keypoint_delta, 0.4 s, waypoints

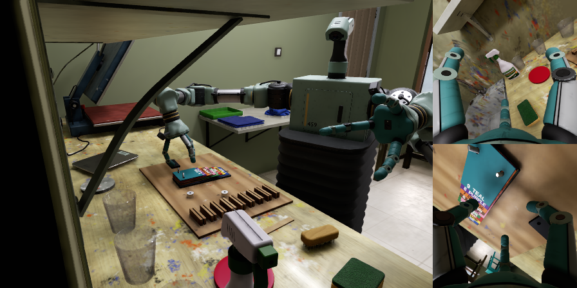R -119 382 957, 29 95 -14, -54 28 79, 92, tips 0 -58 147, 44 25 147, -46 26 147. L 278 158 513, -88 8 -47, -45 16 88, 142, tips 0 82 147, 71 -41 147, -71 -41 147. Base. Camera 445, 0 32 95, 100 1 0

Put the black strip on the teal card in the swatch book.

R487506518486523565476492478t500513499i486492489m516491488 L500500500500500500500500500 B500500500
